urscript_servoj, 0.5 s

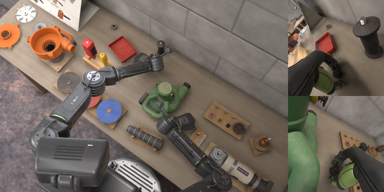R joints 54 29 -81 107 22 -100 102, 465 -119 17, 0 -1 -100, 86 -51 0, 30, tips 14 24 124, 24 69 125, 6 70 125, -10 41 60, -22 41 54. L joints 71 11 -88 45 43 -91 115, 625 209 15, 0 1 -100, -25 -97 0, 32, tips 15 -23 124, 23 -70 125, 6 -70 125, -10 -42 59, -22 -40 54. Torso joints 449. Base. Camera 92 -218 1363, 27 23 -93, 55 -83 -5
servoj([0.9451, 0.5069, -1.4090, 1.8677, 0.3766, -1.7490, 1.7876]) # right
rq_move(174) # right
set_thumb([0.014, 0.024, 0.124]) # right
set_index([0.024, 0.069, 0.125]) # right
set_middle([0.006, 0.070, 0.125]) # right
set_ring([-0.010, 0.041, 0.060]) # right
set_little([-0.022, 0.041, 0.054]) # right
servoj([1.2428, 0.1846, -1.5329, 0.7787, 0.7542, -1.5874, 2.0011]) # left
rq_move(170) # left
set_thumb([0.015, -0.023, 0.124]) # left
set_index([0.023, -0.070, 0.125]) # left
set_middle([0.006, -0.070, 0.125]) # left
set_ring([-0.010, -0.042, 0.059]) # left
set_little([-0.022, -0.040, 0.054]) # left
set_torso([0.449])
set_base([0.000, 0.000, 0.0000])

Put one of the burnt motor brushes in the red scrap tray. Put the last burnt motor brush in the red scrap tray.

servoj([1.0030, 0.5144, -1.3387, 1.9482, 0.4489, -1.8552, 1.7502]) # right
rq_move(172) # right
set_thumb([0.015, 0.024, 0.124]) # right
set_index([0.024, 0.070, 0.125]) # right
set_ring([-0.010, 0.041, 0.064]) # right
set_little([-0.022, 0.040, 0.058]) # right
servoj([1.3047, 0.2400, -1.4966, 0.9043, 0.7674, -1.6948, 1.9952]) # left
rq_move(171) # left
set_index([0.023, -0.069, 0.125]) # left
set_middle([0.006, -0.069, 0.125]) # left
set_ring([-0.010, -0.039, 0.064]) # left
set_little([-0.021, -0.039, 0.059]) # left
set_base([0.000, 0.000, 0.0001])
